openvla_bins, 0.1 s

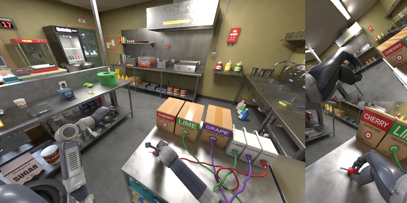R 27 335 666, -31 75 59, 31 -51 81, 14, tips 15 31 124, 25 60 126, 6 60 124, -10 42 57, -22 41 51. L -227 93 613, 34 31 89, -33 92 -20, 29, tips 15 -25 125, 24 -69 126, 7 -69 125, -10 -40 66, -22 -39 59. Base. Camera 638, 0 -87 -49

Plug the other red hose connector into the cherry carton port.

130 120 126 129 145 136 1 128 125 130 128 128 128 128 129 129 128 128 128 128 128 128 128 128 128 128 128 128 78 128 128 128 128 128 128 128 128 128 128 128 128 128 128 128 128 128 128
